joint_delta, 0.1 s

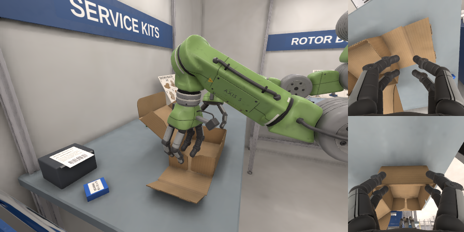R joints 3 -7 69 46 149 139 -48, 526 -132 946, 1 36 -93, -100 2 0, 85, tips 19 -50 147, 18 51 147, -18 52 146, -18 -50 146. L joints 0 -3 59 64 121 150 5, 541 185 969, 11 -5 -99, 42 91 0, 28, tips 18 22 146, 18 -22 146, -18 -22 146, -18 22 147. Torso joints 741. Base. Camera 400 555 1207, 39 -87 -31, -92 -40 -2

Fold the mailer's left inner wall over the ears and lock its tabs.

R494493484511505474517499t500501500i500500500m500496502r500498501 L572537533381540475227501t500500500i500500500m500500500r500500500 T499
